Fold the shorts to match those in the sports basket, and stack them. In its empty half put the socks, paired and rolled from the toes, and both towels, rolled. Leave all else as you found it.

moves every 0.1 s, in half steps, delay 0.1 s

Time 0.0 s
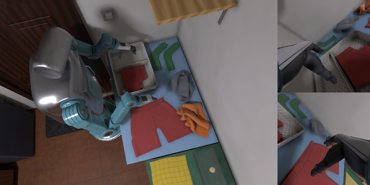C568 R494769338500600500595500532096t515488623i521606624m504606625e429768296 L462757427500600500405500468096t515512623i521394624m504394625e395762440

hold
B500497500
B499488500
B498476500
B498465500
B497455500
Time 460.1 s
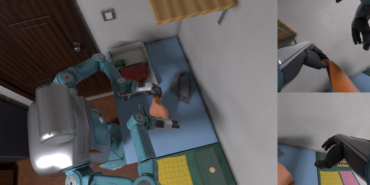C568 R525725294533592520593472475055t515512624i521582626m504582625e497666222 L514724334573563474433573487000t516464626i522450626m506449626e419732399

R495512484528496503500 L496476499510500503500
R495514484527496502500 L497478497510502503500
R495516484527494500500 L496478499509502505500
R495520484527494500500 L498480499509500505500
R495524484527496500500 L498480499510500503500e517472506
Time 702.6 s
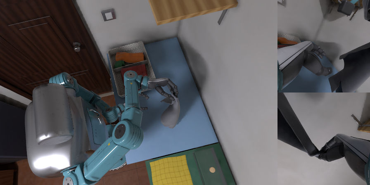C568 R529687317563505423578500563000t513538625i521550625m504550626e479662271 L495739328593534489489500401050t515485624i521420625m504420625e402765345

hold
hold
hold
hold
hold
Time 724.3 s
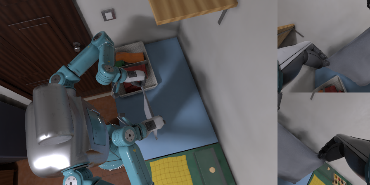C568 R508692288516597517593479531000t512538625i521549625m504550626e495676205 L491692338520598507407521469000t518463626i521448626m504454623e441678393

B498500500
B489500500
B475500500
L492498499501500498500 B461500500
L490496499 B450500500
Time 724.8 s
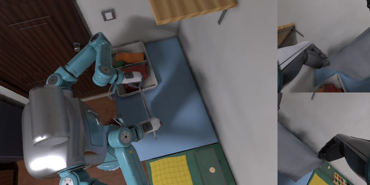C568 R500692285516597517593479531000t512538625i521550625m504550626e486676202 L483692335520598506407521469000t518463626i521448626m504454623e431678390

B444500500
B441500500
B442500500
B447500500
B456500500
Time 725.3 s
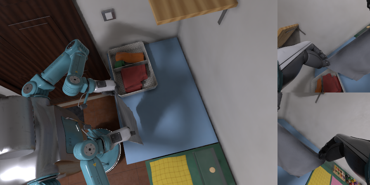C568 R469692275517597517593479531000t512538625i521550625m504550626e456676192 L452692325521598507407522469000t518463626i521448626m504454623e402678380

B467500500
B481500500
hold
hold
R506502502 L506502502 B500500500
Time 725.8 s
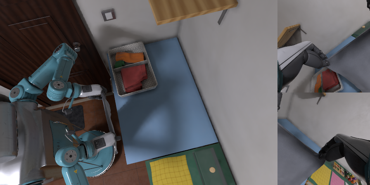C568 R460692272517597517593479531000t512538625i521550625m504550626e447676189 L443692322521598507407522469000t518463626i521448626m504454623e392678377

hold
hold
hold
hold
hold
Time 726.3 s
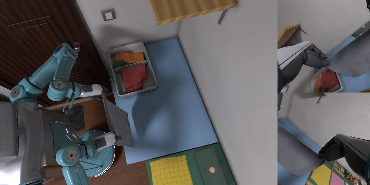C568 R460692272517597517593479531000t512538625i521550625m504550626e447676189 L444692322520598507407521469000t518463626i521448626m504454623e393678377

hold
hold
hold
hold
hold
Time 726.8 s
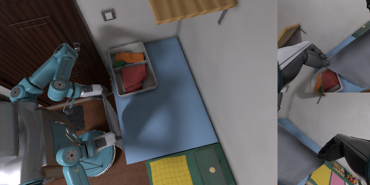C568 R460692272517597517593479531000t512538625i521550625m504550626e447676189 L443692322520598507407521469000t518463626i521448626m504454623e393678377

hold
hold
hold
hold
hold
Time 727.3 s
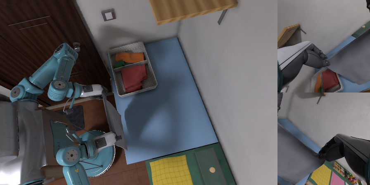C568 R460692272517597517593479531000t512538625i521550625m504550626e447676189 L443692322520598507407521469000t518463626i521448626m504454623e393678377

hold
hold
hold
hold
hold
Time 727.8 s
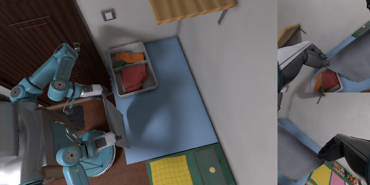C568 R460692272517597517593479531000t512538625i521550625m504550626e447676189 L443692322520598507407521469000t518463626i521448626m504454623e393678377

hold
hold
hold
hold
hold
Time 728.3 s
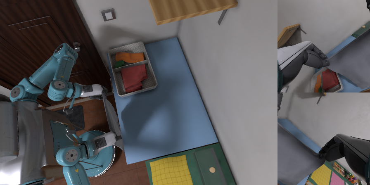C568 R460692272517597517593479531000t512538625i521550625m504550626e447676189 L443692322520598507407521469000t518463626i521448626m504454623e393678377

hold
hold
hold
hold
hold
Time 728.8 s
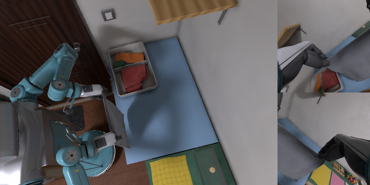C568 R460692272517597517593479531000t512538625i521550625m504550626e447676189 L443692322520598507407521469000t518463626i521448626m504454623e393678377

hold
hold
hold
hold
hold
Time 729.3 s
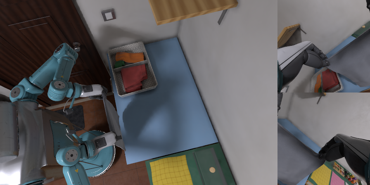C568 R460692272517597517593479531000t512538625i521550625m504550626e447676189 L443692322520598507407521469000t518463626i521448626m504454623e393678377

hold
hold
hold
hold
hold
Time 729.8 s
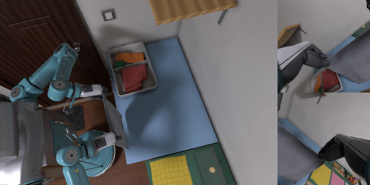C568 R460692272517597517593479531000t512538625i521550625m504550626e447676189 L443692322520598507407521469000t518463626i521448626m504454623e393678377

hold
R503508499 L500510500
R503520499501500498500 L502520501501500498500e493498510
R506532502501500496500 L506532500501500496500e487494513
R510540503501500496500 L508536501501500496500e487494513
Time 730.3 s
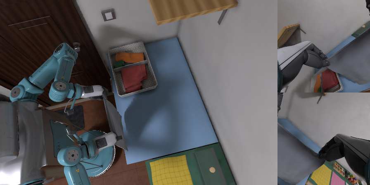C568 R460694272518597517592478531000t512538625i521550625m504550626e447677189 L444695322521597507408522469000t518463626i521448626m504454623e392678377

R512542502501500496500 L511540504501500496500e490500511
R514540502501500496500e498514493 L513540504501500496500e493506508
R517540506501500496500e501524496 L517540506501500496500
R521538507502500494500 L521540507501500496500
R523538507502500494500 L525538508501500496500
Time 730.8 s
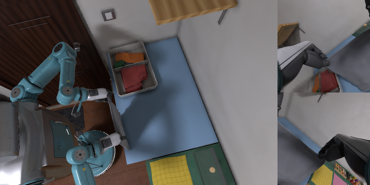C568 R464705273521596518592474531000t512538625i521550625m504550626e447683187 L448705323525597508408526470000t518462626i521448626m504454623e390679380

R525538506501500496500 L525538508502500494500
R527534507501500496500 L524534510502500494500
R527532509501500496500 L524534510501500496500
R525534508501500496500 L526534510501500496500
R525534508502500494500 L527534509501500496500
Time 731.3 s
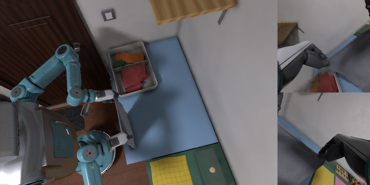C568 R472715276525595520590470530000t512538625i521550625m504550626e448691187 L455715325529595510410530470000t518462626i521448626m504454623e390686380

R527532509 L527532509501500496500
R529532509501500496500 L529532509501500496500
R529532509501500496500 L528532511502500494500
R529532509502500494500 L528530511
R531528508e499512502 L530530510501500496500
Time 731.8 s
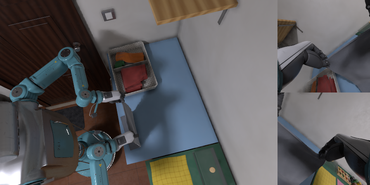C568 R479724278528594521589466530000t512538625i521550625m504550626e448697188 L462724328532594511411534470000t518462626i521448626m504454623e391692380

R531530508501500496500e500508506 L532530510501500496500
R532528510501500496500 L532528510500500494500
R530528510501500496500 L530528510
R527522509501500496500 L525522508501500496500
R520516504 L519516506
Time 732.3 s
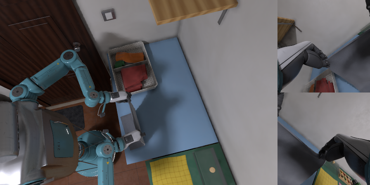C568 R487731281531593521588464530000t512538625i521550625m504550626e448699189 L470731330535593511412536470000t518462626i521448626m504454623e391696380

R510508501
L503502503
hold
hold
R500500500
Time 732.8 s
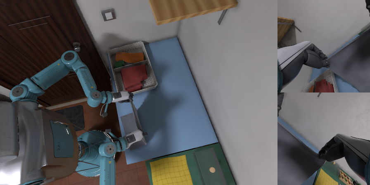C568 R488732281532592522588463530000t512538625i521550625m504550626e448701190 L472732331535593512412537471000t518462626i522448626m504454623e392697379

hold
hold
hold
hold
hold
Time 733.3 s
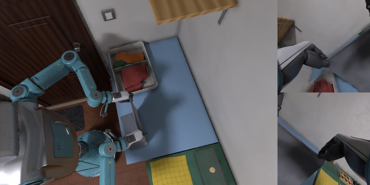C568 R488732281532592522588463530000t512538625i521550625m504550626e448701190 L472732331535593512412537471000t518462626i522448626m504454623e392697379

hold
hold
hold
hold
hold
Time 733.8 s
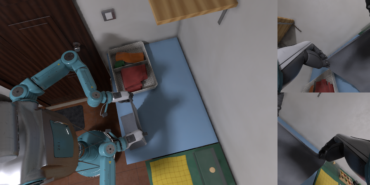C568 R488732281532592522588463530000t512538625i521550625m504550626e448701190 L472732331535593512412537470000t518462626i522448626m504454623e392697379

hold
hold
hold
hold
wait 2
R502502501501500498500 L500502500
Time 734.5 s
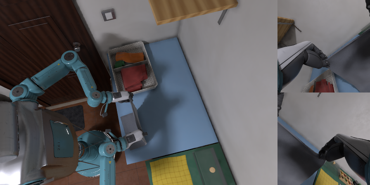C568 R488732281532592522588463530000t512538625i521550625m504550626e448701190 L472732331535593512412537471000t518462626i522448626m504454623e392697379

R510510503 L510510503501500498500
R519520506501502498500 L519520506
R532532510501502496500 L532534510501500496500
R542542513502500494500 L542544513
R546548515502500494500 L546548515502500494500
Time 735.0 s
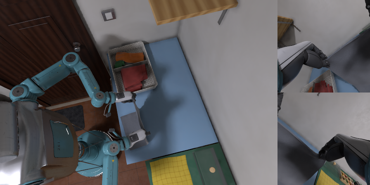C568 R493737283534592522587461529000t512538625i521550625m504550626e448703191 L477737333537592513413539471000t518462626i522448626m504454623e392700378

R548548515502500494500 L546546515502500494500
R548548515502500494500e501522523 L546548515502500494500
R546548515502500494500e500520525 L548548515502502494500
R546548515502500494500e500522527 L546548515502502494500
R546548515504500495500 L546548515500500494500
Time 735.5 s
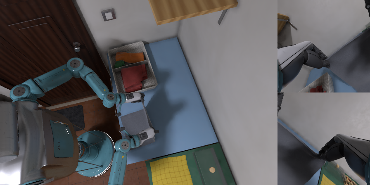C568 R506750287538590523585457528000t512538625i521550625m504550626e448710197 L489750337541590514414543472000t518462626i522448626m504454623e395707374

R548548515 L546550515500500494500
R546546515501500496500 L546546515502500494500
R536538512502500494500 L538538512
R527528509 L527528509501500496500e511510478
R515514505 L513514504
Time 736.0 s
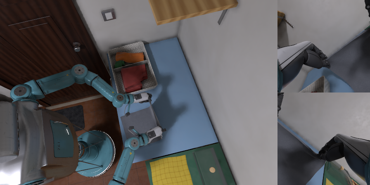C568 R517761291541588525584453528000t512538625i521550625m504550626e447716206 L500761340544589515416546472000t518462626i522448626m504454623e398714366

hold
hold
hold
hold
R498500499
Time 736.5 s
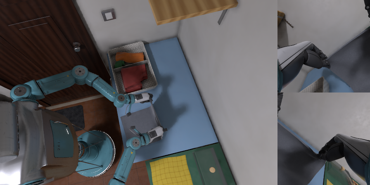C568 R518762292541588525584453527000t512538625i521550625m504550626e447717208 L501762341545588515416547472000t518462626i522448626m504454623e399714365

R494500498 L496500499 B502500500
R493500496 L492500498 B504500500
R493502496 L492500498 B505500500
R490502497 L490500497 B505500500
R487500496 L486500498 B507500500
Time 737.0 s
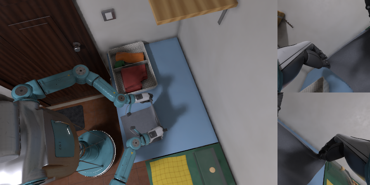C568 R518762291541588525584453528000t512538625i521550625m504550626e448718207 L502762341545588515416547472000t518462626i522448626m504454623e400714366

R485498495 L482500496 B508500500
R483500494 L483500494 B509500500
R481500494 L481500494 B510500500
R479500493e499496485 L479500493 B511500500
R477500493 L477500493 B512500500
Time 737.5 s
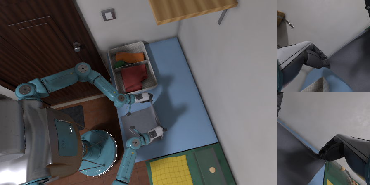C568 R518762292541588525584453527000t512538625i521550625m504550626e453718205 L501762341545588515416547472000t518462626i522448626m504454623e403715371

R475500492 L475500492 B512500500
R473502491 L473500491 B513500500
R471502491 L471500491 B514500500
R472502489 L471500491e492498512 B515500500
R471500491 L471502491e492496512 B515500500
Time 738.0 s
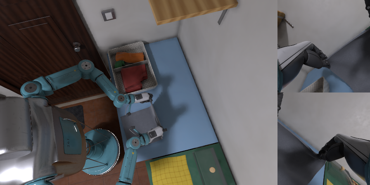C568 R518762291541588525584453527000t512538625i521550625m504550626e458719203 L501762341545588515416547472000t518462626i522448626m504454623e406716375

R470500490 L470500490 B516500500
R468500490 L467500492 B516500500
R468500490 L468500490 B516500500
R470500488e497498484 L468500490 B517500500
R468500488 L468500490 B517500500
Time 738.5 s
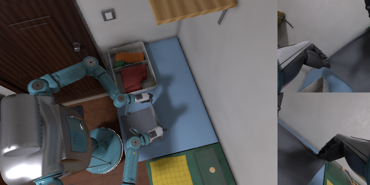C568 R518762292541588525584453527000t512538625i521550625m504550626e464720201 L501762341545588515416547472000t518462626i522448626m504454623e411716381

R468500490 L468502490 B517500500
R468500490 L468500490 B517500500
R468500490 L468500490 B517500500
R468502490 L468500490e494498506 B516500500
R468502490 L468500490 B516500500
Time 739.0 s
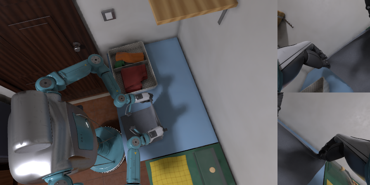C568 R518762292541588525584453527000t512538625i521550625m504550626e472721200 L502762341545588515416547472000t518462626i522448626m504454623e417718386

R470500490 L470500490 B516500500
R470500490 L470502490 B515500500
R471500491e497498491 L471500491 B515500500
R471500491 L471500491 B514500500
R475500492 L473500491 B513500500
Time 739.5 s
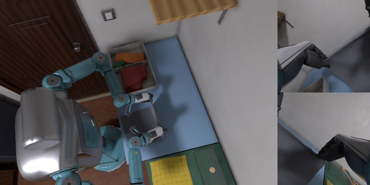C568 R518762292541587525584453527000t512538625i521550625m504550626e480722200 L502762341545588515416547472000t518462626i522448626m504454623e425719391

R475500492 L475500492 B512500500
R475500492 L477500493 B512500500
R479502493 L479500493 B511500500
R481500494 L481500494e499498502 B510500500
R483500493 L483500495 B509500500
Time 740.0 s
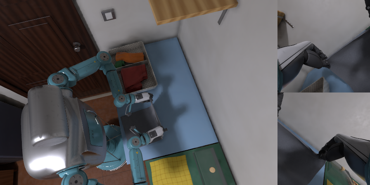C568 R518762292541588525584453527000t512538625i521550625m504550626e484723200 L502762341545588515416547472000t518462626i522448626m504454623e429720393

R483500493 L485500495 B508500500
R487500496 L487500496 B507500500
R489500496 L489500496 B506500500
R490500497 L490500499 B505500500
R492500498 L492500499 B503500500
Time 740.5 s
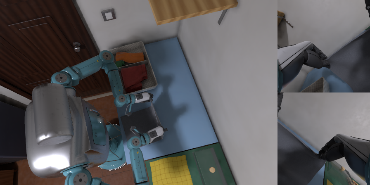C568 R518762292541588525584453527000t512538625i521550625m504550626e486724200 L502762341545588515416547472000t518462626i522448626m504454623e432720394

B502500500
L496500499
hold
hold
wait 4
R506506502 L506506502
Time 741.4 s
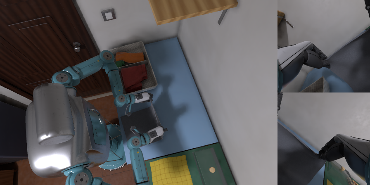C568 R518762292541588525584453527000t512538625i521550625m504550626e487724200 L502762341545588515416547472000t518462626i522448626m504454623e433721395

R511514504501500498500 L513514504501500498500
R519522506501500496500 L521522507501500496500
R527528509502500494500 L527528509502500494500
R529532509502500494500 L529530509502500494500
R529532507502500494500 L529532509502500494500
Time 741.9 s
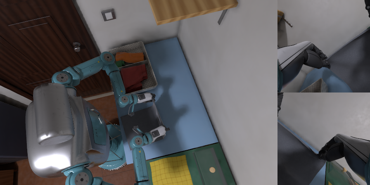C568 R523767293544586526582450527000t512538625i521550625m504550626e487726201 L507767342547587516418550472000t518462625i522448626m504454623e433723393

R529530509502500494500 L528532511502500494500
R529532509502500494500 L528532511502500494500e506508489
R527532509502500494500 L529532509502500494500
R527532509e501508515 L529530509502500494500
R529532507501500496500e503508518 L529532509502500494500
